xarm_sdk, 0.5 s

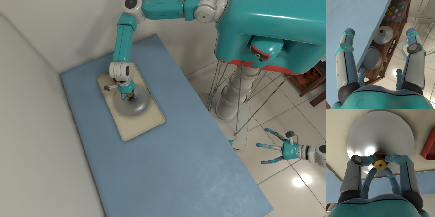R 325 -585 71, 0 -1 -100, -97 26 0, 31, tips 0 -22 123, 23 0 123, 0 22 123, -22 0 123. L 438 94 67, -14 -78 -61, -95 -7 31, 126, tips 0 73 123, 73 0 123, 0 -73 123, -73 0 123. Base. Camera 749 -242 965, -39 -16 -91, -25 97 -6
right.set_servo_cartesian([325.5, -585.4, 70.6, 180.0, -0.5, -105.0])
right.set_gripper_position(209)
right.move_thumb(0.0, -22.0, 122.9)
right.move_index(22.9, 0.0, 122.6)
right.move_middle(0.0, 22.4, 123.0)
right.move_ring(-22.0, 0.0, 123.2)
left.set_servo_cartesian([438.3, 94.5, 67.4, 152.9, -46.9, -65.2])
left.set_gripper_position(850)
left.move_thumb(0.0, 72.7, 123.1)
left.move_index(72.8, 0.0, 123.1)
left.move_middle(0.0, -72.8, 123.1)
left.move_ring(-72.8, 0.0, 123.1)
base.move(0.0, 0.0, 0.0)

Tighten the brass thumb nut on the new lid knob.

right.set_servo_cartesian([325.1, -585.9, 67.4, 180.0, -0.5, -105.8])
right.set_gripper_position(63)
right.move_thumb(0.0, -19.2, 122.8)
right.move_index(16.7, 0.0, 123.2)
right.move_middle(0.0, 14.6, 123.1)
right.move_ring(-16.9, 0.0, 123.2)
left.set_servo_cartesian([438.2, 94.5, 67.4, 152.9, -46.9, -65.3])
